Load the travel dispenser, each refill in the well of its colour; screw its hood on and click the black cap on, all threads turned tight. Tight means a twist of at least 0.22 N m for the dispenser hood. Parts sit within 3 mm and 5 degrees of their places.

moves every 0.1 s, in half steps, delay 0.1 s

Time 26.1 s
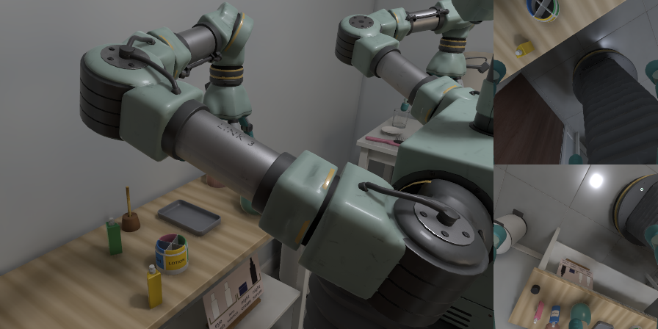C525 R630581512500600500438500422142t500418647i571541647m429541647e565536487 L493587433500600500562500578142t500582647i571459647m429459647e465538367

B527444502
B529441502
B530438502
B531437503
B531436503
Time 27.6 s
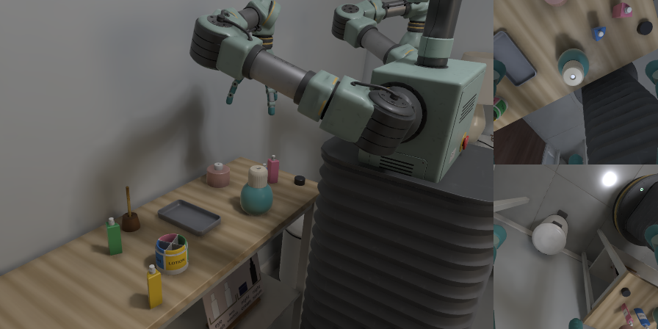C525 R648582616500600499440500420142t500418647i571541647m429541647e584536592 L513587534500600500560500580142t500582647i571459647m429459647e487537469

B512474501
B509481501
B506488500
B503494500
hold
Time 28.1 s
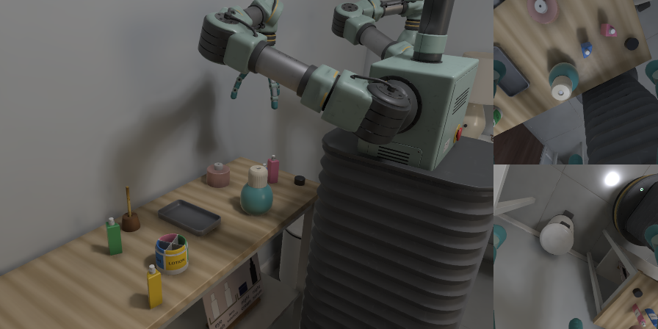C525 R650581626500600500440500420142t500418647i571541647m429541647e586536601 L515587544500600500560500580142t500582647i571459647m429459647e489537478

hold
hold
hold
hold
R482514513 L506508508500502500500t500493500i494503500m506503500
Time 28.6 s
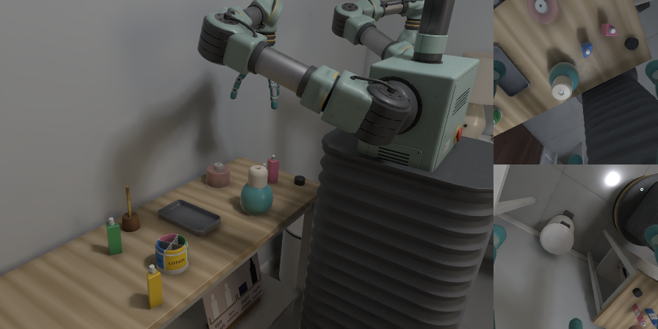C525 R650581626500600500440500420142t500418647i571541647m429541647e586536602 L515587543500600500560500580142t500582647i571459647m429459647e489537479

R461532523 L512518514t500488500i489506500m511506500
R432560542 L517530519500504500500t500489500i490506500m510506500
R411586558 L520536525500506500500t500491500i491506500m509506500
R405610564 L525548535500510500500t500494500i491506500m509506500
R411624561 L529558542500512500500t500495500i490506500m510506500
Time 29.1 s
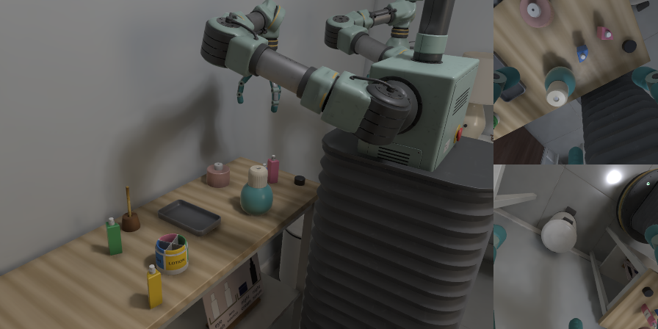C525 R639591633500600500440500420142t500418647i571541647m429541647e581546601 L518592547500600500562500578119t500568647i558467647m442467647e490540483

R433616544 L534566546500512500500t500495500i490505500m510505500
R457598528 L536572546503514500500t500493500i490505500m510505500
R479562510 L535576545503514500500t500492500i490505500m510505500
L535578542503516500500t500492500i490506500m510506500
R497510497 L532580542500516500500t500492500i490506500m510506500
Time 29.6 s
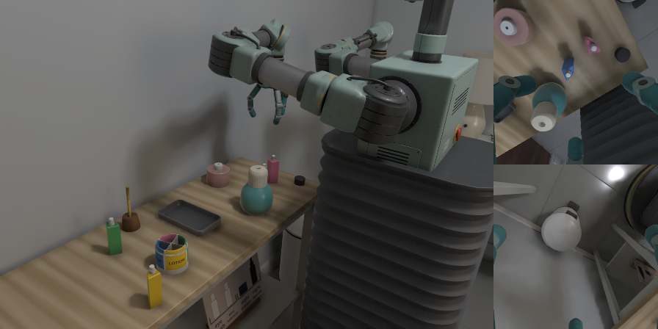C525 R628612641500600499440500420142t500418647i571541647m429541647e575569600 L525608558500600500570500572087t500557647i542475647m458475647e494550494

L529582539500516500500t500492500i490506500m510506500
L526584533500514500500t500491500i489506500m511506500
L522582529501512501500t500490500i489506500m511506500
L517572522501510501500t500488500i489507500m511507500e516558524
L513562515501510499500t500488500i489507500m511507500
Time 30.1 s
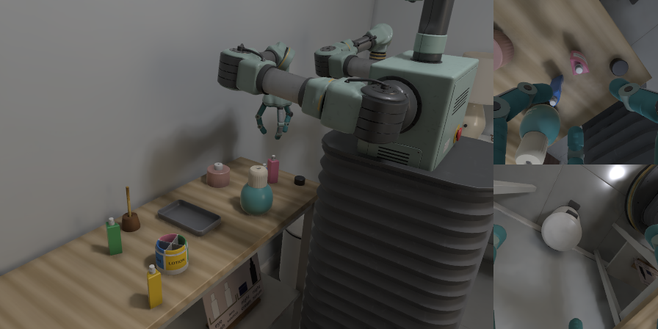C525 R628612641500600500440500420142t500418647i571541647m429541647e575570600 L529623565500600499576501565057t500544647i528483647m472483647e498558501

L509552508501508499500t500487500i495503500m505503500
L506544503t500487499i495503499m505503499
L504530501t500487500
L503514500501502501500t500493497i488507495m512507495
L501504499t500498500i499501500m501501500
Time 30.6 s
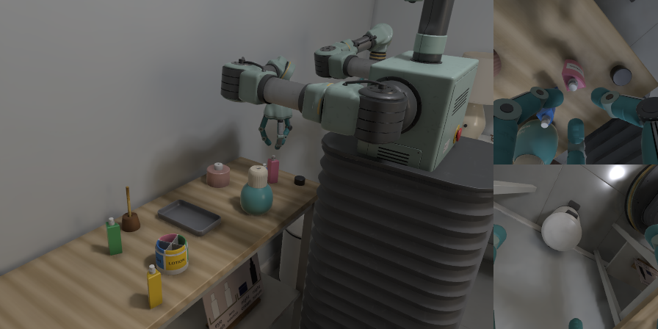C525 R628612641500600500440500420142t500418647i571541647m429541647e575570599 L531633567500600500579500562027t500523646i518490646m482490646e500567504

Lt500493498i493504497m507504497
Lt500484494i485509491m515509491
Lt500500501i501499501m499499501
Lt500505503i508495504m492495504
hold
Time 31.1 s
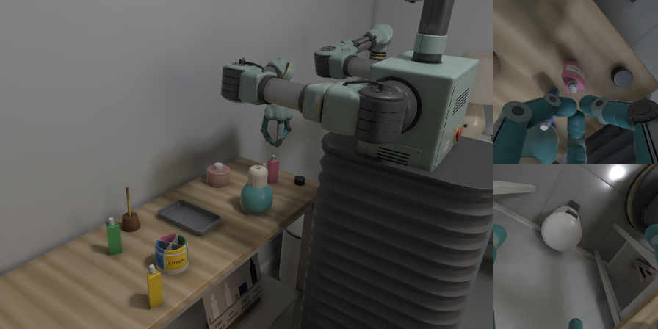C525 R628612641500600500440500420142t500418647i571541647m429541647e575570600 L531633567500600500579500562009t500516644i509495642m491495642e500567504

R501494496 L501496496t500503501
R500492494 L501494493
hold
R500494494
hold
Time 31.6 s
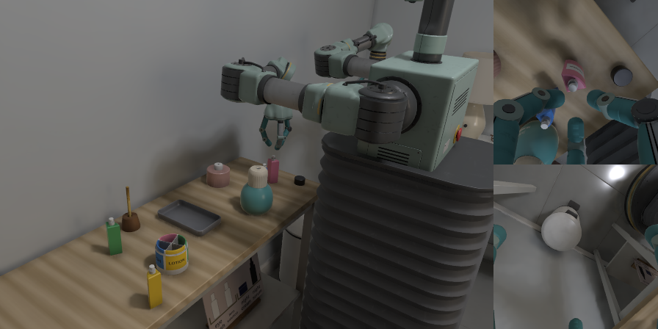C525 R628612641500600500440500420142t500418647i571541647m429541647e575569599 L531632566500600500579500562027t500522646i519489647m481489647e500567503

hold
L497522500
L494548500
L494562500
L496560499
L499540499500500500500
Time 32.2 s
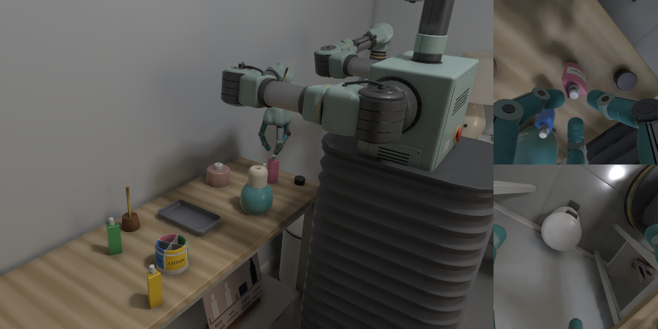C525 R628612641500600500440500420142t500418647i571541647m429541647e574569599 L530638567500600500579500562027t500522646i519489647m481489647e500570504

hold
L501506496
hold
Lt500496500i496502500m504502500
Lt500492500i493504500m507504500
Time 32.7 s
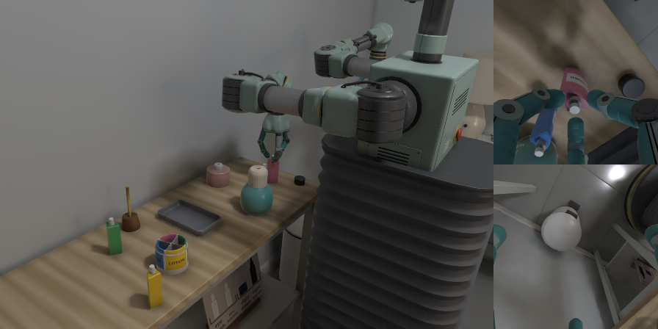C525 R628612641500600500440500420142t500418647i571541647m429541647e574569599 L530643567500600500579500562027t500522646i519489647m481489647e500574504

L500498497t500496498i494503497m506504497
Lt500498500i497502500m503502500
Lt500496500i496502500m504502500
Lt500498501i498501501m502501501
Lt500496500i497502500m503502500
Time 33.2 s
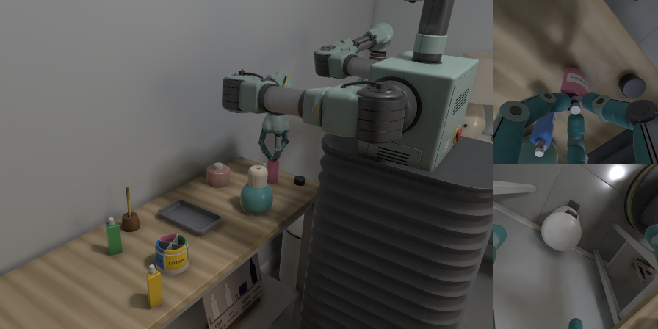C525 R628612641500600500440500420142t500418647i571541647m429541647e574569599 L530644567500600500579500562014t500516646i513493646m487493646e500574504

Lt500496498i494504497m506503497
Lt500490495i487508492m513507492
Lt500486492i481511487m519511487
hold
hold
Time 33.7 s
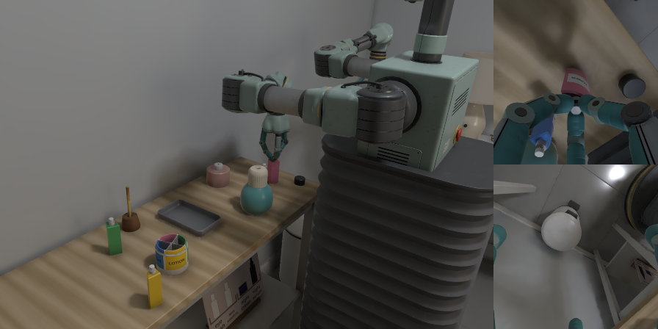C525 R628612641500600500440500420142t500418647i571541647m429541647e574569599 L530644567500600500579500562005t500512645i509495645m491495645e500574504

L500470497m517509489
L498438496500498500500
L494392489500492500500t500487493
L488362475500486500500e483418481
L472346448500480500500
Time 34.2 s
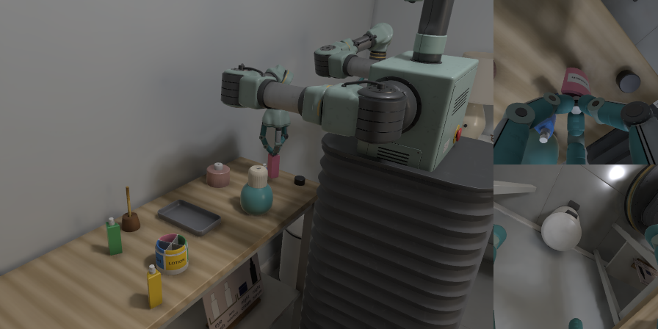C525 R628612641500600500440500420142t500418647i571541647m429541647e574569599 L529636567500600500578500563005t500511645i509495645m491495645e500569503

L453350422500476500500
R498496496 L434368392500472500500
L421390372500470500500
L412416355500468500500
L406438346499466499500
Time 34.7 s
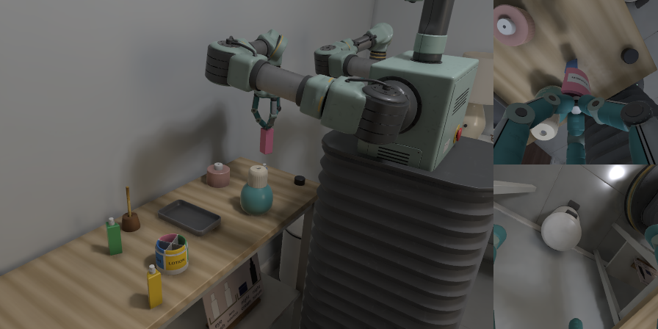C525 R628612641500600500440500420142t500418647i571541647m429541647e574569599 L520609552500600500567500574005t500511645i509495645m491495645e490552488

L403458341499464499500e446488331
L402472339499464499500e457500328
L400486338500464500500
L400496338499464501500
L399506337499464501500
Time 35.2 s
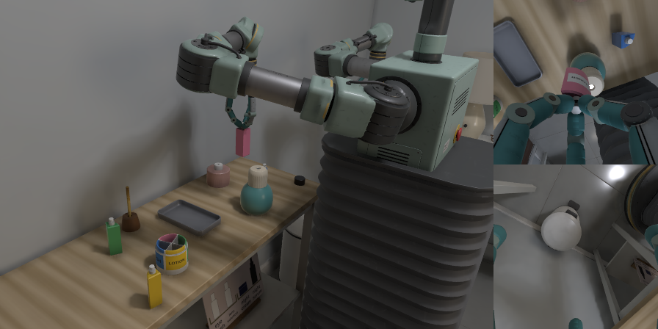C525 R628612641500600500440500420142t500418647i571541647m429541647e575569599 L500601522500600501547499588005t500511645i509495645m492495645e479548454

L400512338497464500500
L400520338499464499500
L402528339500466500500
L403536341500468500500m516510489
L405544342499468501500
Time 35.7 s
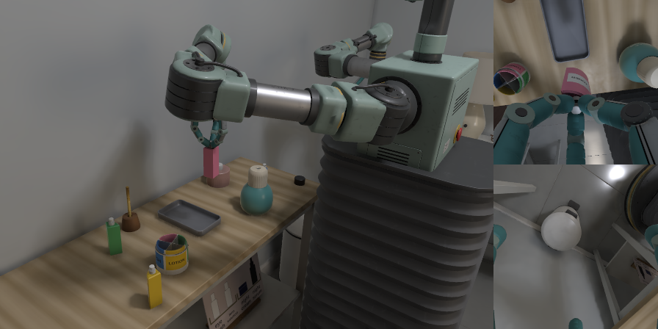C525 R628612641500600500440500420142t500418647i571541647m429541647e575569599 L480604490501600500524499597005t500511645i509495645m492495645e481552419

L409552349499470501500
L416560362499474501500
L435564391499480501500
L453560422499484501500
L474542455
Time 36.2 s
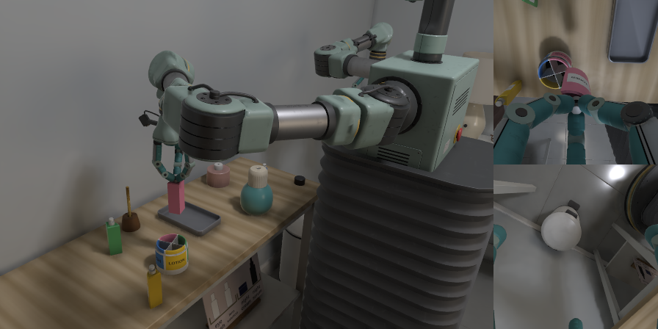C525 R627611641500600500440500420142t500418647i571541647m429541647e574569599 L462615462501600500505499600005t500511645i509495645m491496645e489559396

hold
L498506493
hold
hold
hold
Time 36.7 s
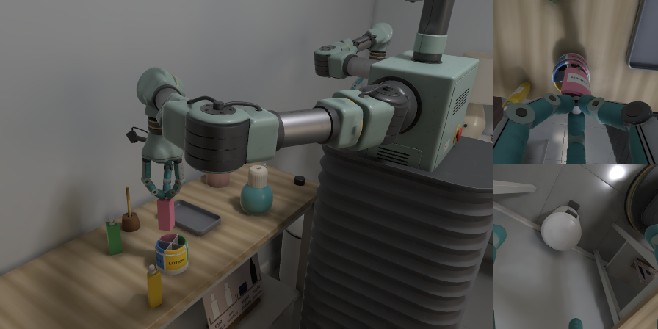C525 R627611641500600500440500420142t500418647i571541647m429541647e574569599 L458620456500600500501500600005t500511645i509495645m491496645e491562393

hold
hold
R504500501 L506496503i484511489
hold
hold
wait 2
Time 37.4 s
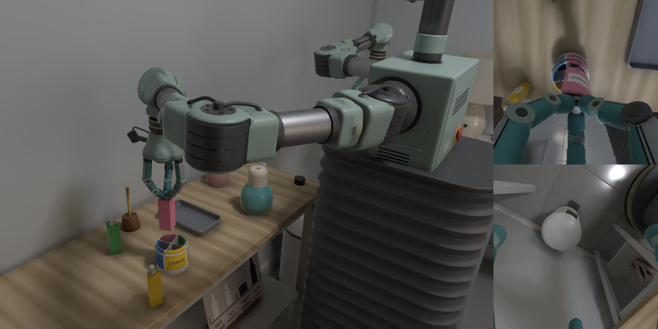C525 R628612641500600500440500420142t500418647i571541647m429541647e575569600 L459620456500600500501500600005t500511645i509495645m491496645e491562393

L503510500499508499500
L503524497497514500500
L503530497
L503528497499508501500
L504524498
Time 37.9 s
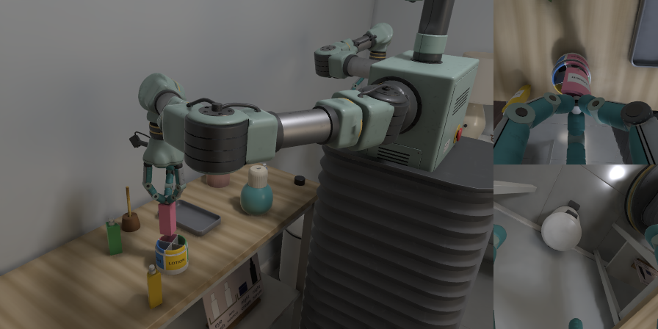C525 R628612641500600500440500420142t500418647i571541647m429541647e575569600 L459624456500600499507501600005t500511645i509495645m491496645e491563394

L504520498
L503512500
L503506500
hold
hold
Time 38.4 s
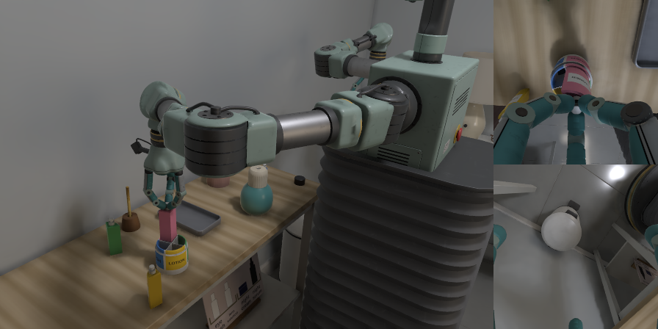C525 R628612641500600500440500420142t500418647i571541647m429541647e575569600 L459628456500600499507501600005t500511645i509495645m491496645e491564394

Lt500486492m515510490
hold
L501500499
L501514499
L501534499
L503550500
L503560500
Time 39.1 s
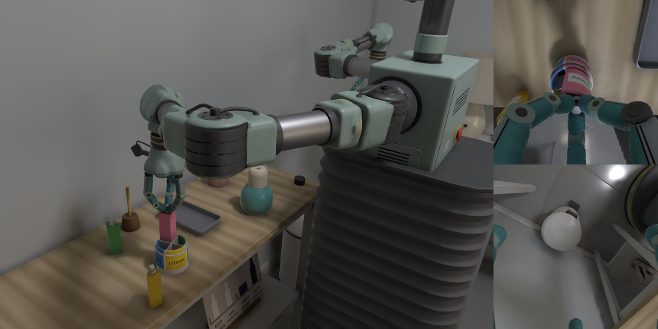C525 R628612641500600500440500420142t500418647i571541647m429541647e575569600 L459630456500600499507501600005t500511645i509495645m491496645e491565394

L503560500
L504554498
L504538498
Lt500489494i487508492m512507493
L501506499t500496498i496503498m504502498
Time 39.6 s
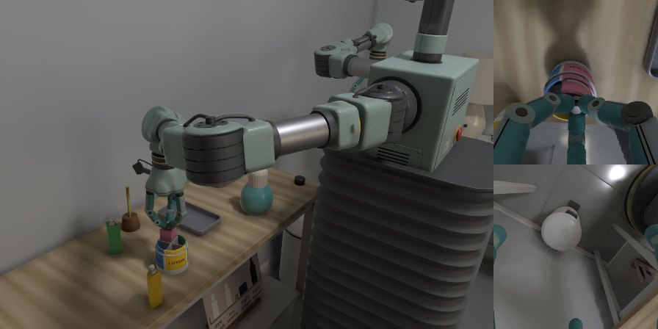C525 R628612641500600500440500420142t500418647i571541647m429541647e575569600 L459641456500600499508501600005t500511645i509495645m491496645e490568395

Lt500501500i501500500m499500500
Lt500502500i502499500m498499500
Lt500503500i503499500m497499500
hold
hold
Li502499500m499499500
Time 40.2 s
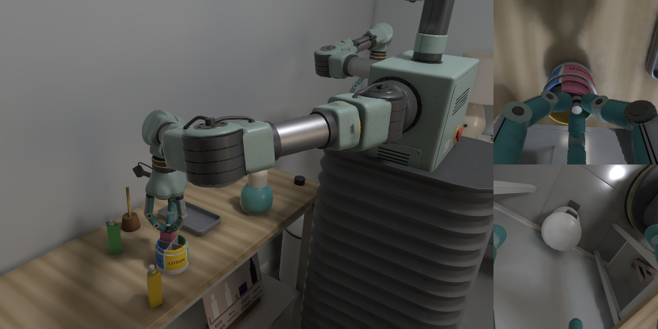C525 R628612641500600500440500420142t500418647i571541647m429541647e575569600 L459643456500600499508501600012t500515646i512494646m488494646e490569395

Lm499499500
Li501499500
Lt500501500i501499500m499498500
Lm499499500
Li501499500m499499500
Lt500501501m499499501
Lt500501501i501499501m499499501
L503494500t500501501m499499501
L499478501500496500500t500501500
R503498500 L490458502500490500500
